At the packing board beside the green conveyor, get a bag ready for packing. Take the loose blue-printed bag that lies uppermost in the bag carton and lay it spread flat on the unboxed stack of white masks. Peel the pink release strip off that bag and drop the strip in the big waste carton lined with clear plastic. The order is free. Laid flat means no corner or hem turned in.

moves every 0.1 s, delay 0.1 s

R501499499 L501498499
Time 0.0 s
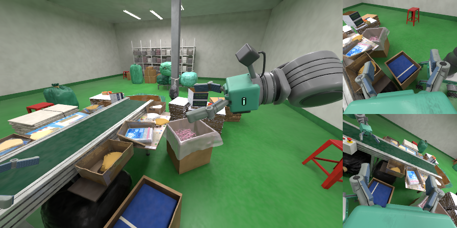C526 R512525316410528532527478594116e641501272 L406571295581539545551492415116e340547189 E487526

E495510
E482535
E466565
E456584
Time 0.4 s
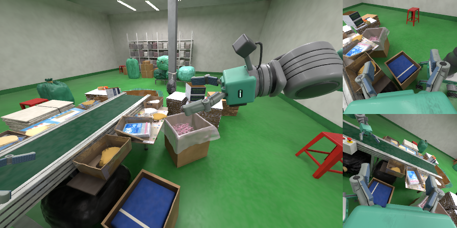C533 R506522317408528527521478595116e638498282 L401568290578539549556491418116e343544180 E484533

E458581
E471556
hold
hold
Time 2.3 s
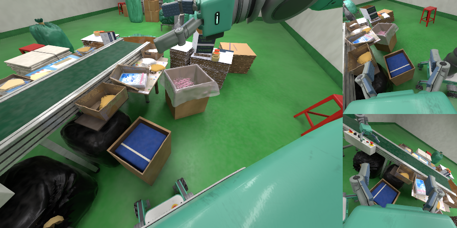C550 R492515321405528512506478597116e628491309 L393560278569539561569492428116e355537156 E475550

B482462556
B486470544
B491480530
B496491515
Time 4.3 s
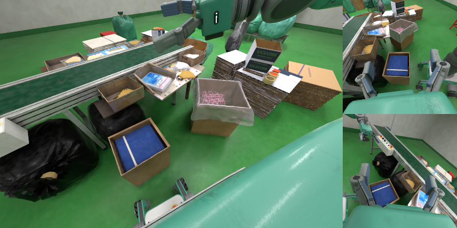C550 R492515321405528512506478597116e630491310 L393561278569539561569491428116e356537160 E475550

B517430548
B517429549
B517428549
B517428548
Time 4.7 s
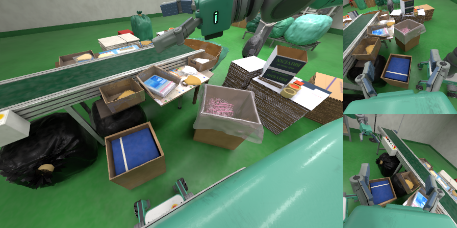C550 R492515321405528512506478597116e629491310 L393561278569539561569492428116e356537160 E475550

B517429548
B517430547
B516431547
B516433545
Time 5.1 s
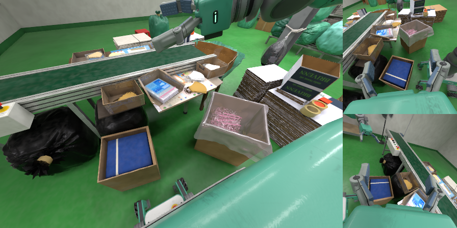C550 R492515321405528512506478597116e629491310 L392561277569539561569491428116e355537159 E475550

B515436544
B514439542
B513442539
B512446536
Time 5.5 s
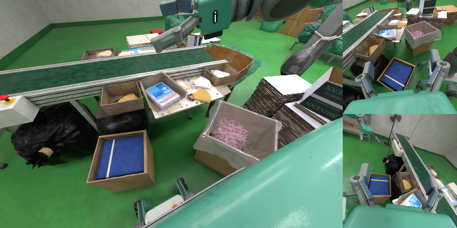C550 R492515321405528512506478597116e628490309 L392561277569539561569491428116e354537159 E475550

B511450533
B510455531
B509459528
B508465524
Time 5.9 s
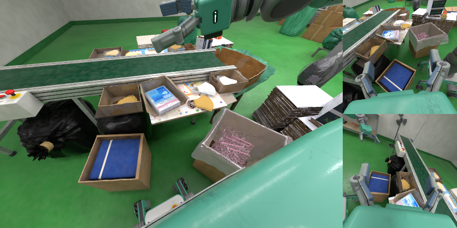C550 R492515321405528512506478597116e627490308 L392561277569539561569492428116e353537159 E475550

B507470520
B505476516
B503482512
B502488508
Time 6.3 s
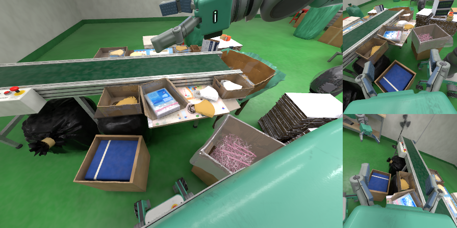C550 R492515320405528512506478597116e626490306 L392561277569539561569491428116e351538159 E475550

B502494504
hold
hold
hold
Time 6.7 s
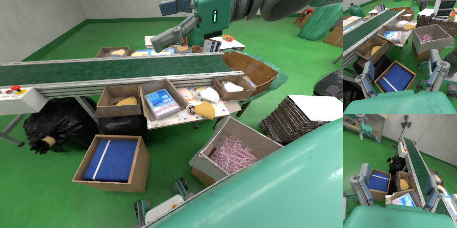C550 R491515320405528512506478597116e626490305 L392561277569539561569491428116e351538159 E475550

hold
hold
hold
hold
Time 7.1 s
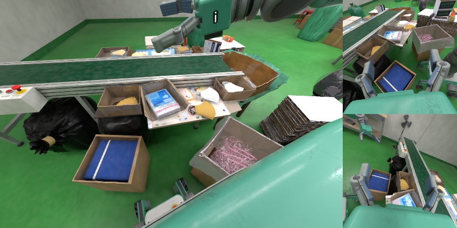C550 R492515321405528512506478597116e627491305 L392561277569539561568491428116e351537160 E475550

R501499499497500500500
R500500499494501501500
R499500500490502502500
R498500500485503502500
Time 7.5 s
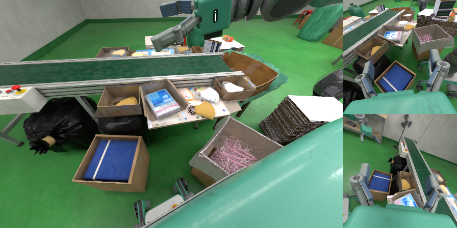C550 R491515321405528511507484598116e627490306 L392561277569539561568491428116e351537160 E475550

R498500500480504503500
R497500500476504504500
R496501501473505504500
R495501502469506504500
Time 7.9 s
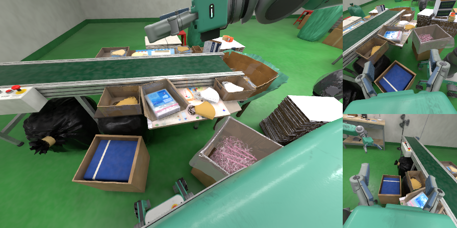C550 R490516321404527508513516598116e625490307 L392561277569539561568491428116e351537160 E475550

R494500502465507505500
R493500504461508505500
R493500507457509506500
R492500509454510506500
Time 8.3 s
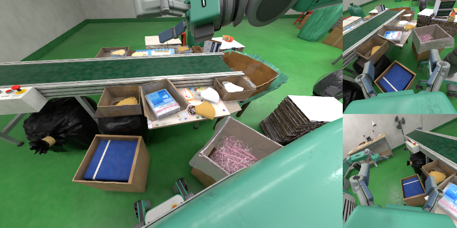C550 R486517323403524504520566573116e621489310 L392561277569539561569491428116e351537160 E475550

R492500511452511507500
R492500514449512507500
R492501517446513508500
R491502521444514509500
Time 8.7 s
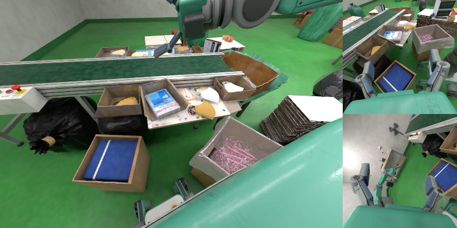C550 R482517328402518505518598504116e617490315 L392561277569539561569491428116e351537160 E475550

R492504524443515510500e486501511
R493507527441516510500e486500511
R494510529440518511500e485502512
R495514532440519512500e485504513
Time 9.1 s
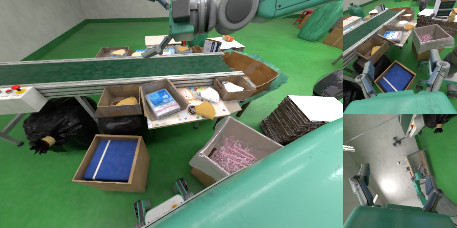C550 R478520339402513515497566425116e612491320 L392561277569539561569491428116e351537160 E475550

R497519534439521513500e485505513
R499522534440522514500e485504512
R501527534441524515500e484506513
R503532533442525516500e484507513
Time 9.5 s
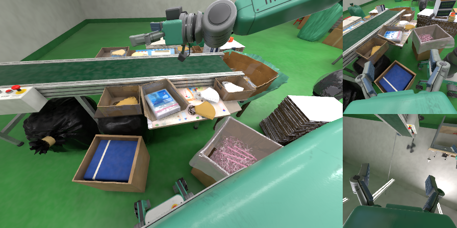C550 R476529354407516533464479409116e605493325 L393561277569539561569491428116e351537159 E475550

R506536532443527517500e484508512
R508539529445529517500e484508512
R510541525448530517500e484508512
R512544521450532516500e484508511
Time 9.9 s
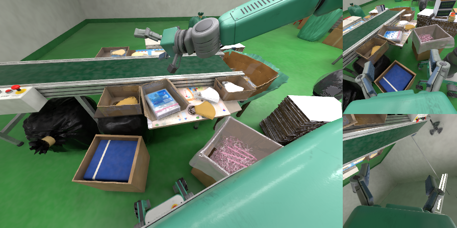C550 R478546368419531550453415476116e599497330 L393561277569539561569491428116e351537159 E475550

R515547517452533515500e484509510
R516547512456534515500e485510510
R517546507459535514500e485510510
R518545503462535512500e485510509
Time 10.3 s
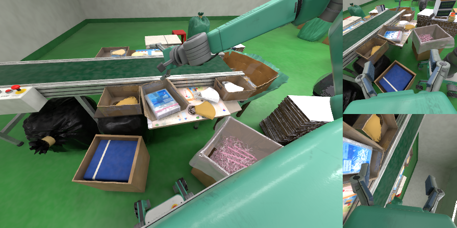C550 R484566374437553557482419555116e594502334 L393561277569539561569491428116e352538159 E475550

R518543499465535511500e486509508
R517541495469534509500e486510508
R517538493472533508500e487509507
R516535490475531506500e488510507
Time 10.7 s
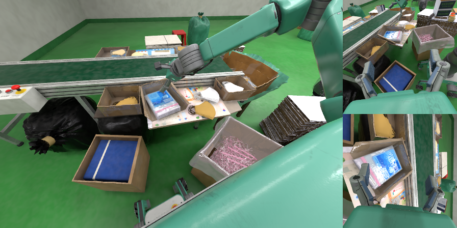C550 R491585374457573553530457585116e589506337 L393561277569539561569491428116e352538159 E475550

R516531488477529504500e489509506
R514527487480527503500e490508505
R513523487483525502500e490507504
R511520487486522501500e491507504
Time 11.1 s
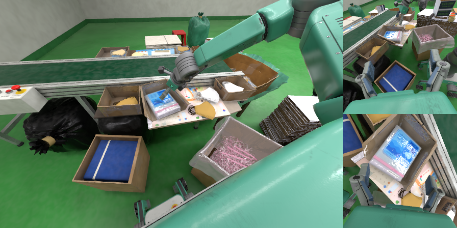C550 R497599369472587542567486573116e585510339 L393561277569539561569491428116e352538159 E475550

R510516488488519501500e493506503
R509513490490516501500
R507510491493512500500
R505507493495509500500
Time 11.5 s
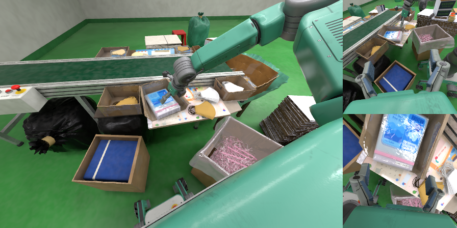C550 R501606365481593533585498553116e583512340 L393561277569539561568491428116e352538159 E475550

R503503496497506500500
R502501498
R501499499499500500500
hold
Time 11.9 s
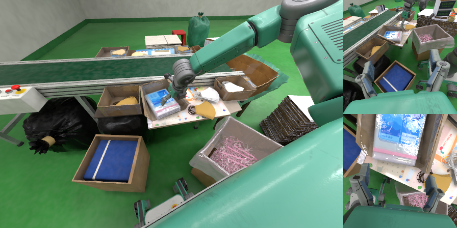C550 R502608363484594530588500547116e583513341 L393561277569539561568491428116e352538159 E475550

hold
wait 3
R502498499
hold
hold
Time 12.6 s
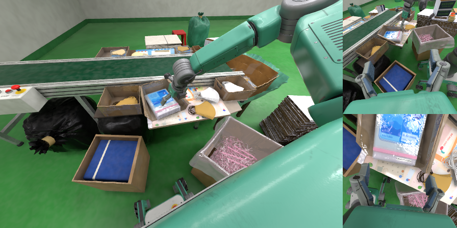C550 R502608363484594530588500547116e583512341 L393561277569539561568491428116e352538159 E475550

L502499500500500500497
L504501504499499500500
R501500500500500500496 L508504510498499500490
R501501500 L513509517496498501500
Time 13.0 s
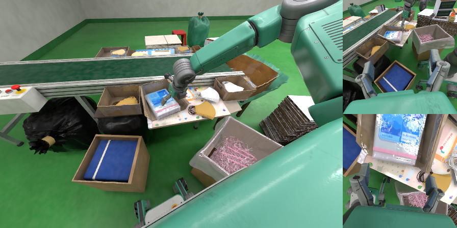C550 R502608363484594530588500547116e583512341 L394561279569539561569491428108e351534162 E475550

R501501500500500500491 L517513524495497501489
R500502500 L521516531493495501500
R500503501500500500492 L524520536492494501489
R499504501 L527522539492495501500
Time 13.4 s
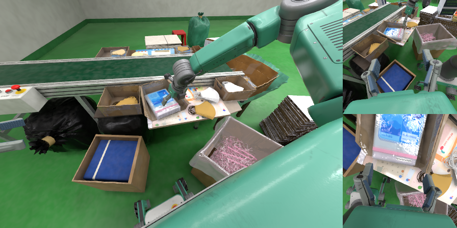C550 R502609363484594530588500547103e582513341 L401568290565546561573485433091e348518181 E475550

R499504501500500500491 L527522539492495501489
R499505501 L527521539492494501500
R499505501501500501488 L526521539492494501489
R499506502 L526521539492494501500
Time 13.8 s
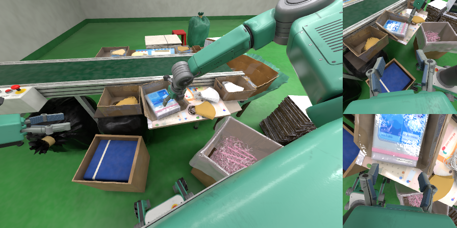C550 R501611364484594530588500547086e581515341 L412578307560554559578478441070e351509209 E475550

R498508502500500500487 L526521539492494501489
R498509502 L527521539492494501500
R497508501500500500487 L527521539492494501489
R498508502 L526521539492494501500
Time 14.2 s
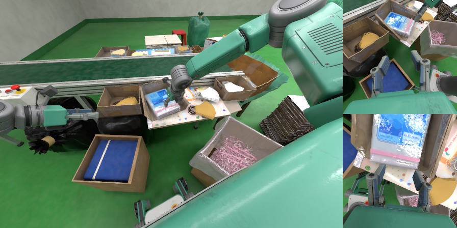C550 R499615365484594530588500547062e578517342 L423589324555562556582472450049e362506235 E475550

R498507502500500500490 L526521540492494501489
R498507501 L526521540492494501500
R498506501500500500493 L526521539492494501489
R498505501 L526521539492494501500e545513544
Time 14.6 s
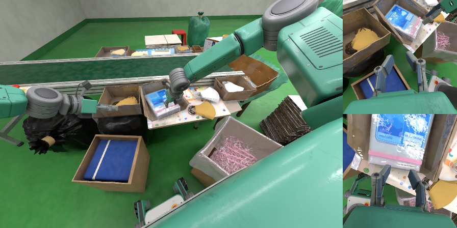C550 R498619365484594530588500547041e576519343 L434599341550569552586467461027e379507257 E475550

R498504500501500500495 L525521539492494501489
R498503500 L525521539492494500500
R499503500 L524520538492494500496
L521517534493495501500
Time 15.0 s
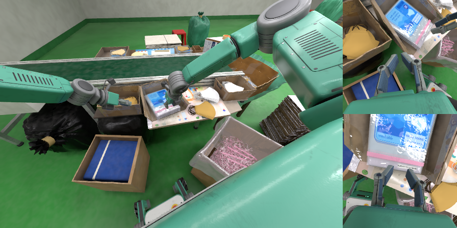C550 R497622366484594531588499547033e574521343 L444609358545576546589464473006e400515272 E475550

R499500499500500501496 L518513527495496501495
R499500499 L513509519496497500500
R499500499500500500500 L508505513498498500500
L503501506
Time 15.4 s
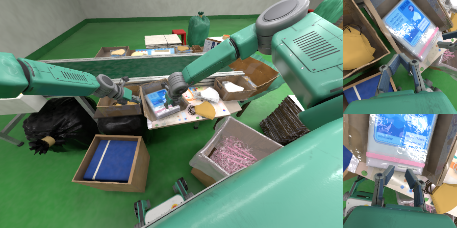C550 R497623366484594530588500547029e573521343 L451616369543580542590462480000e413523279 E475550

L500499500500499500500
hold
hold
L500498499
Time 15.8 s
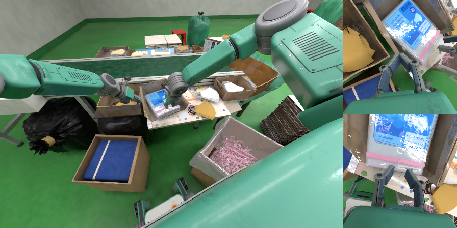C550 R497623366484594530588500547029e573521343 L452616370542580542591462481000e414523279 E475550

hold
R499498498
R498498498
hold
hold
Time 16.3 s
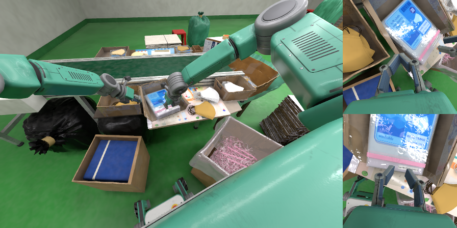C550 R496623366484594530588500547029e573521343 L452616371542580542591462481000e414523279 E475550

hold
R496499499
R491499499
R483500498
R476501498
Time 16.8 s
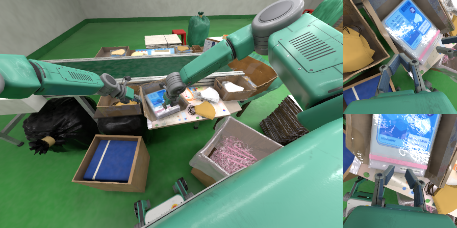C550 R492623366484594530588500547029e569522343 L452616371542580542591462481000e414523279 E475550

R471502499
R471502499
R475503498
R480505497
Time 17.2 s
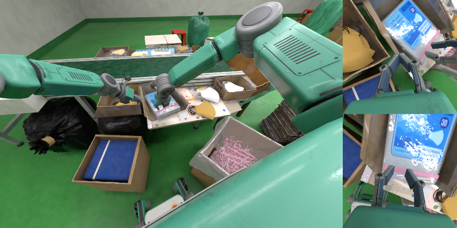C550 R481625366484594530588500547029e558525343 L452616371542580542591462481000e414523279 E475550

R487507497
R493505497
R498502498
R500500498
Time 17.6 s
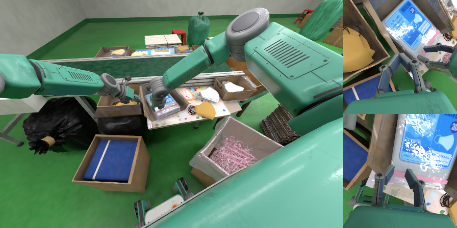C550 R477628365484594530588500547029e554527343 L452616371542580542591462481000e414523279 E475550

hold
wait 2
R500500499
hold
R500501498
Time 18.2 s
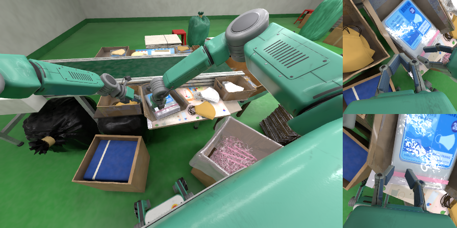C550 R477629365484594530588500547029e554527343 L452616371542580542591462481000e414523279 E475550

R499500498
R499500499
R500500499
R500501499
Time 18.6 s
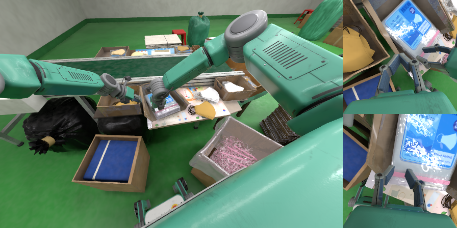C550 R477629365484594530588500547029e554528343 L452616371542580542591462481000e414523279 E475550

hold
R500501499
R500501499500500500490
R500500499500500500490
R500500499500500500490
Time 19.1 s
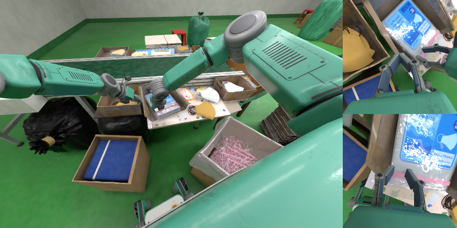C550 R477630365484594531588500547029e554528343 L452616371542580542591462481000e414523279 E475550

hold
R501500499500500500490
R501500499500500500490
R500500499500500500490
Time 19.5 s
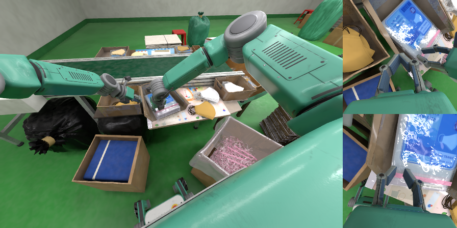C550 R477630365484594530588500547019e554528343 L452616371542580542591462481000e414523279 E475550

R500500499500500499491
R500500499500500499495
hold
R500500499500500500495
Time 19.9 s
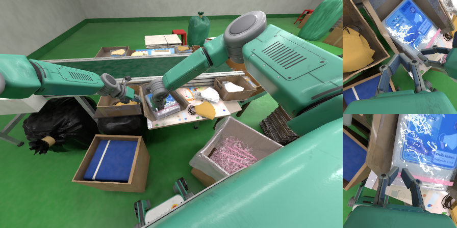C550 R477630365484594530588500547010e554528343 L452616371542580542591462481000e414523279 E475550

hold
hold
hold
hold
